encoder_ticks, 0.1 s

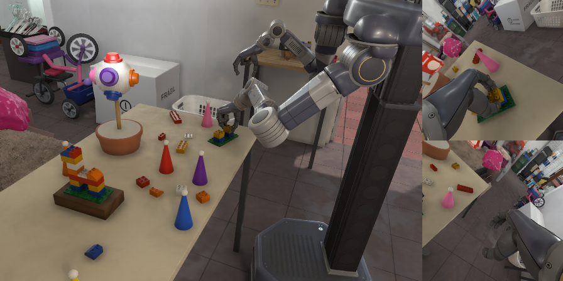R joints 100 43 -68 123 46 -91 8, 376 -391 952, 0 0 -100, 98 -18 0, 57, tips 15 11 124, 24 82 125, 7 82 125, -10 40 66, -22 39 59. L joints 3 49 -87 84 19 -63 56, 427 -138 794, 0 -3 -100, -84 54 -1, 27, tips 15 -25 124, 24 -66 125, 7 -67 125, -10 -43 56, -22 -42 51. Torso joints 573. Base. Camera 407 1106 1422, 6 -87 -49, -99 -10 5
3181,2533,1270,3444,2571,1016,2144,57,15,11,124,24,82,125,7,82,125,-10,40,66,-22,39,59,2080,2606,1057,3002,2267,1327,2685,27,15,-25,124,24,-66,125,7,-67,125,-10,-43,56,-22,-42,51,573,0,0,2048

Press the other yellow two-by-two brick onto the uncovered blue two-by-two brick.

3181,2534,1271,3445,2572,1014,2144,56,15,11,124,24,82,125,7,82,125,-10,40,66,-21,39,59,2080,2606,1058,3004,2267,1325,2685,29,15,-23,124,24,-68,125,7,-69,125,-10,-43,57,-22,-40,51,573,0,0,2048
